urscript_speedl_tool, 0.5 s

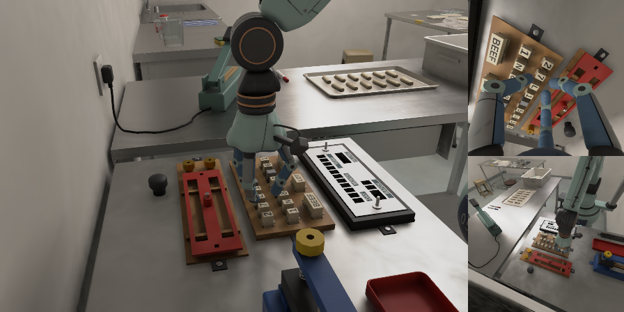R 28 356 555, 0 100 -1, -98 0 -18, 25, tips 0 -32 147, 13 8 146, -13 8 146. Base. Camera 420, -2 46 89, 100 3 0

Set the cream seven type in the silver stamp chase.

speedl(in_tool([-0.002, -0.001, 0.051, -0.01, -0.02, 0.00]), a=5)
rq_move(209)
set_thumb([0.000, 0.000, 0.000])
set_index([0.000, 0.000, 0.000])
set_middle([0.000, 0.000, 0.000])
set_base([0.000, 0.000, 0.000])
